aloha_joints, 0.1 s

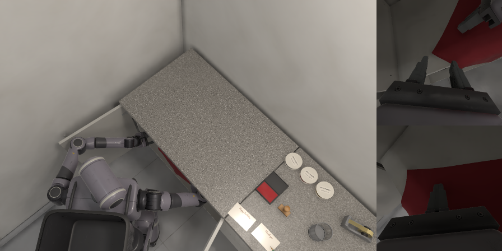R joints 14 56 -29 102 50 -42 -157, 509 -323 531, 65 26 -71, 18 -96 -19, 0. L joints 82 -2 -105 77 -131 39 22, 504 -162 603, 46 -54 -70, -89 -29 -36, 51. Torso joints 94. Camera -214 -472 2509, 39 4 -92, 6 -100 -1
[1.433, -0.034, -1.827, 1.347, -2.287, 0.679, 0.386, 0.54, 0.246, 0.970, -0.510, 1.786, 0.876, -0.738, -2.746, 0.00, 0.094]

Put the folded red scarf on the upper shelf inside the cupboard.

[1.433, -0.034, -1.827, 1.348, -2.287, 0.679, 0.386, 0.54, 0.246, 0.970, -0.509, 1.786, 0.877, -0.739, -2.746, 0.00, 0.094]
